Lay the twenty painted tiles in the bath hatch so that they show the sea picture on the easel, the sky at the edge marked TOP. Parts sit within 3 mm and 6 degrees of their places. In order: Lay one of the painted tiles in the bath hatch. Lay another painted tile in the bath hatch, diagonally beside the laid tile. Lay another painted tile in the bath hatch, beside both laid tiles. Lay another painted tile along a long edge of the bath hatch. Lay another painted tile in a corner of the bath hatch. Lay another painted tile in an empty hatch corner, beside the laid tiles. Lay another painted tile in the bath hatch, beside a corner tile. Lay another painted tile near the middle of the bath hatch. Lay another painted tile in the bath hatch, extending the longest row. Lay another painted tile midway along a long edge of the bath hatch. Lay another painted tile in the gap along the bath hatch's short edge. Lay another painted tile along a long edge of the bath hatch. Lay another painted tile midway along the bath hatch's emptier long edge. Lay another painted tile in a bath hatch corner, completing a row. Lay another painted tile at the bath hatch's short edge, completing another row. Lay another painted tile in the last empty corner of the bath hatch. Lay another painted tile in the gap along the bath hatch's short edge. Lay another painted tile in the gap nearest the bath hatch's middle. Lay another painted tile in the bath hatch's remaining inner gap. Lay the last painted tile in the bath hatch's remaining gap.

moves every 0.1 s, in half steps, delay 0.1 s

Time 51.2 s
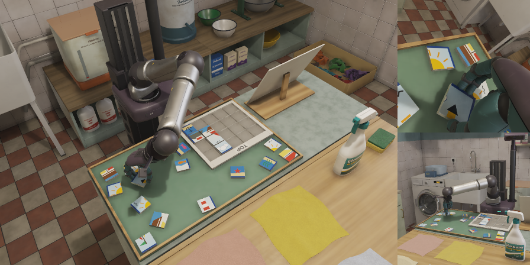C545 R440722422498600501406498535045t515517624i523577625m506577625r490540558l479540553e485662499

R587478544499398502500e533430648
R590486546499392502500e513428648
R590492546499392502500r500501499l500501499
R590496546500392503500
R590498546500392503500
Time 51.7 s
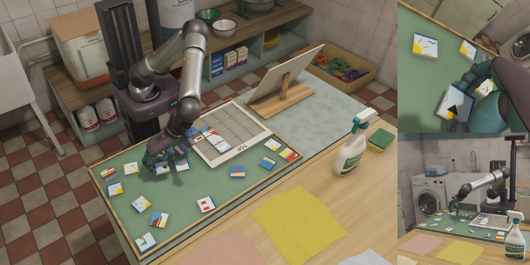C545 R459719431497600498407496463045t515517624i523577625m506577625r490542557l478541551e491647528

R589500545500392500500r499502499
R589500545500392500500
R589500545498392499500
R589502545498392499500
R590504546498392499500
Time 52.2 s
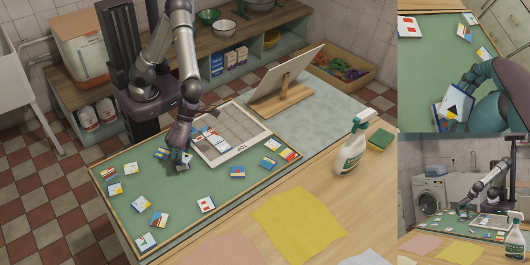C545 R480719441498600496468496405045t515517624i523577625m506577625r490543556l478542551e471629548

R587504544498396499500
R583504543498400499500
R574508539498408499500
R566518533498418496500
R550522523498438496500
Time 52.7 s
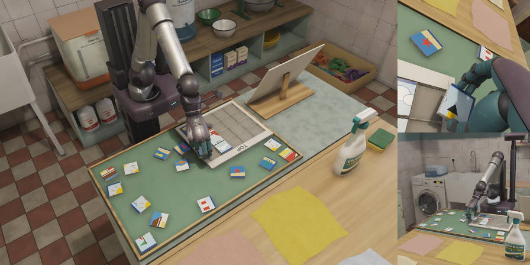C545 R496721449500600496533496406045t515517624i523577625m506577625r490543556l478542551e453622544

R532524514498458496500
R516516509500476497500
hold
R500502503
hold
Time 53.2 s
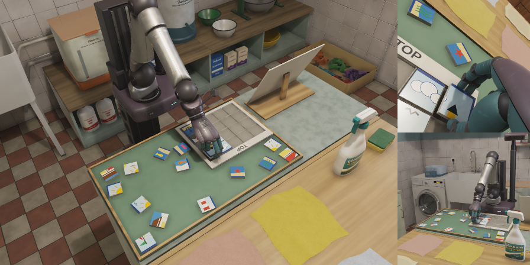C545 R502725452503600495555494417045t515517624i523577625m506577625r490543556l478542551e445621535

hold
hold
R497504500t500517497i500492499
R497508500
R496512502
R496510502t500513498i500494499m500493499
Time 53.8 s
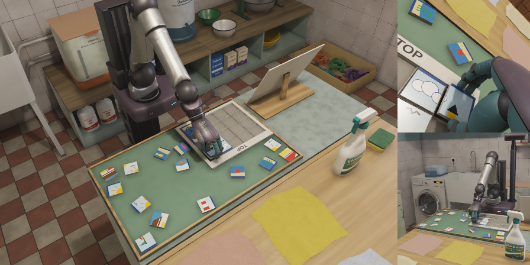C545 R502726452503600495555494417045t515517624i524577625m506577625r490543556l478542551e445621534

Rt500504500i500498500m500498500
R497502500t500499500i500501500m500501500
Rt501497500i499503500m500503500
Rt501495500i499505500m500505500
Rt501495500i500505500m500505500r500498504l500498504
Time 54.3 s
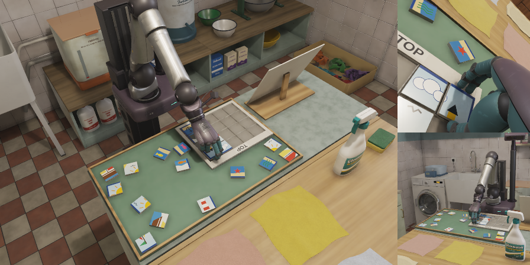C545 R502727452503600495555494417050t515514624i524579625m507579625r490543556l478542551e446621534

R499500502t500497500m500503500l500499503
Rr500498507l501498506
R499498502l501500503
R497488500l500500503
R497478500r500500502l500500502
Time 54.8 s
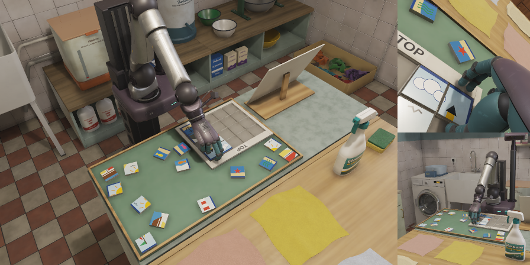C545 R502727452503600495555494417057t515511624i524583625m507583625r490541563l478540557e446621534

R490466503500498500500r500500502e490494523
R482462507r500500502e481492528
R460462512502496501500l501500501
R436470521502494501500r500499501
R407484530503492502500
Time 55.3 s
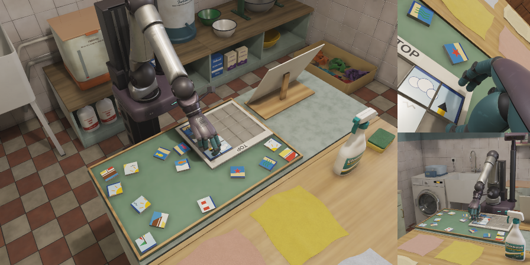C545 R496720454503600496557495418058t515511624i524583625m507583625r490541565l479540559e440619539

R389498536503490502500l500499501
R391516535503492502500
R403526532503492502500
R429532524
R452528516502496501500
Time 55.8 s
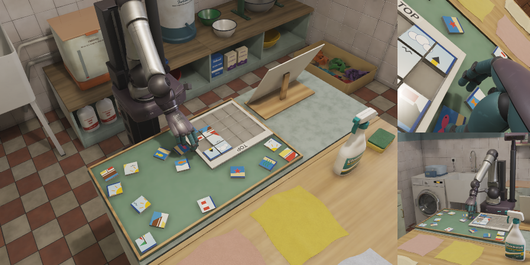C545 R477722460502600498561497421058t515511624i524583625m507583625r490540566l478539560e432618546

R474520508
hold
hold
hold
hold
R498514499500498500500
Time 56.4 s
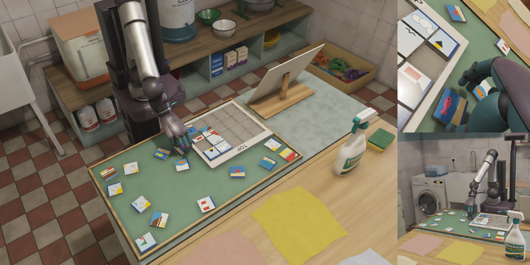C545 R473726461501600498562498422058t515511624i524583625m507583625r490540566l478539560e431618546

R498528499
R497534500
R497526500t500507500i500494500m500494500
Rt500513500i500488500m500488500
R499506502i500488500m500488500
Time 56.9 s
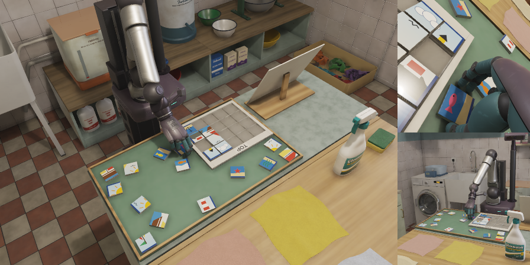C545 R473731461501600498563498422049t515514624i524578626m507578626r490540566l478539560e433618542

Rt500504500i499500500m500500499
Rt501510499i499499499m499499498r500501498l501501498
Rt501516498i499496499m499496498r500500497
R500502500t501518497i499493499m500493498l501501497
R500494500t501519497i500492499m500492499r500500497
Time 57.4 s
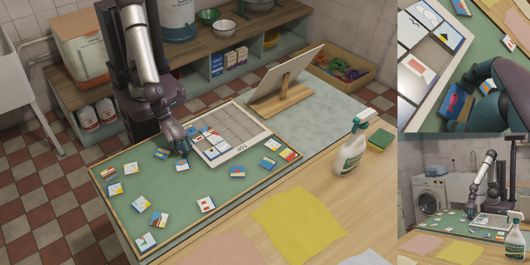C545 R473731461501600499563498422046t515516624i523577625m506577625r490540564l479540558e433618542

R500486500i500492499r500500497l501500498
R501476498i500491499m500491498l500500498
R500466500r500500497l500500498
R503462500498504499500l500500498
R505462496500510500500
